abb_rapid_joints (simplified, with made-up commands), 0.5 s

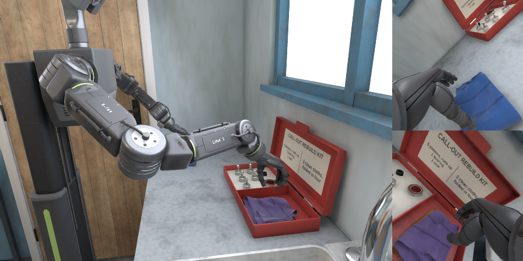R joints 48 40 -57 83 36 -56 37, 627 -223 121, 4 0 -100, 100 8 4, 33, tips 12 17 105, 18 62 105, 3 63 105, -11 63 102, -23 64 92. L joints 11 76 -55 131 10 -55 76, 369 277 82, 0 0 -100, -100 -1 0, 81, tips 12 11 103, 18 -89 104, 3 -89 105, -11 -90 102, -23 -87 86. Torso joints 811. Base. Camera 348 -926 514, 8 96 -28, 99 -9 -5
T_ROB_R: MoveAbsJ [48.1,39.7,-57.1,83.1,36.3,-55.7,37.1], v10, fine, tool0;
T_ROB_R: g_MoveTo 33.0;
T_ROB_R: Set_thumb [12.4,16.7,104.7];
T_ROB_R: Set_index [17.9,62.1,105.2];
T_ROB_R: Set_middle [3.1,62.5,105.2];
T_ROB_R: Set_ring [-10.6,62.6,102.4];
T_ROB_R: Set_little [-23.4,64.5,92.0];
T_ROB_L: MoveAbsJ [11.1,75.6,-54.7,131.0,10.1,-54.5,76.2], v10, fine, tool0;
T_ROB_L: g_MoveTo 80.6;
T_ROB_L: Set_thumb [12.5,10.5,102.8];
T_ROB_L: Set_index [17.6,-89.3,104.1];
T_ROB_L: Set_middle [3.2,-89.3,105.2];
T_ROB_L: Set_ring [-10.6,-90.1,102.1];
T_ROB_L: Set_little [-23.3,-87.0,86.2];
Set_torso [810.6];
Set_base [0.0,0.0,0.0];

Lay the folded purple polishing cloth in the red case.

T_ROB_R: MoveAbsJ [40.8,42.0,-56.0,86.7,26.3,-52.2,46.4], v80, fine, tool0;
T_ROB_R: g_MoveTo 35.7;
T_ROB_R: Set_thumb [12.5,14.8,104.6];
T_ROB_R: Set_index [17.7,63.3,105.2];
T_ROB_R: Set_middle [3.2,63.7,105.2];
T_ROB_R: Set_ring [-10.6,63.8,102.3];
T_ROB_R: Set_little [-23.4,66.0,91.9];
T_ROB_L: MoveAbsJ [11.1,75.6,-54.8,131.0,10.1,-54.5,76.2], v10, fine, tool0;
T_ROB_L: Set_thumb [12.5,10.6,102.8];
T_ROB_L: Set_index [17.5,-89.4,103.8];
T_ROB_L: Set_middle [3.3,-89.5,105.1];
T_ROB_L: Set_ring [-10.5,-89.9,102.5];
T_ROB_L: Set_little [-23.4,-88.4,85.9];
Set_base [0.1,-0.1,0.0];
